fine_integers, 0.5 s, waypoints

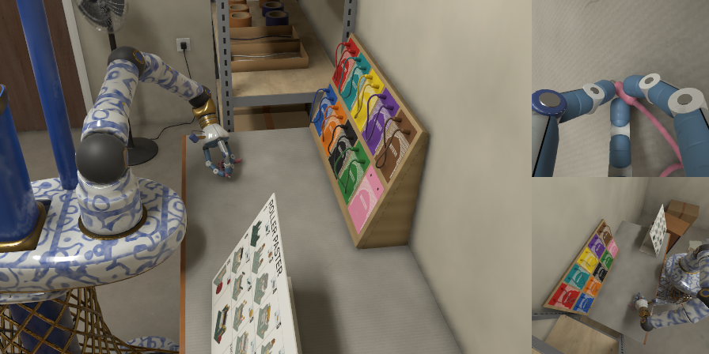R 371 346 34, 26 -67 -70, -25 65 -72, 8, tips 0 -14 146, 14 3 147, -7 4 146. Base. Camera 327 -1026 963, 10 81 -57, 99 -12 -1
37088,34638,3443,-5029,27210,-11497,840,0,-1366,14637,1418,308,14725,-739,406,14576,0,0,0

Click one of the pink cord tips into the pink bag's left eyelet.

38987,32698,22862,-12277,25691,-11029,0,0,-1356,14637,32,221,14166,658,350,13869,2,-6,0
